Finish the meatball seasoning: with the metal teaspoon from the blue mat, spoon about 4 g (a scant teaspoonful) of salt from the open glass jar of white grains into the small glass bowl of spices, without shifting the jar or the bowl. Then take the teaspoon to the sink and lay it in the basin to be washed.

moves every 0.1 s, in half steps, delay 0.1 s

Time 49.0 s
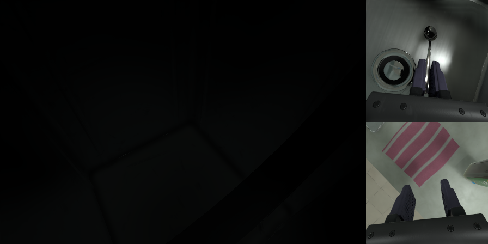C548 R479667375450586502503500600046e582618390 L348743337545580541568499427009e363654267

L493530495
L496522496
L496512498
hold
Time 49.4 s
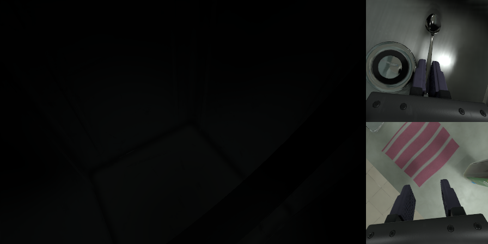C548 R479667375450586502503500600046e582618390 L347749336545580541568499427009e369660272

hold
hold
L500500498500500500524
hold
L500500500
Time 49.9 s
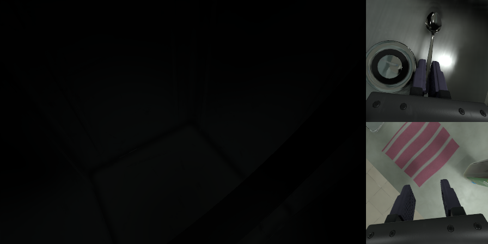C548 R479667375450586502503500600046e582618390 L347750336545580541568499427009e369660271

hold
hold
hold
hold
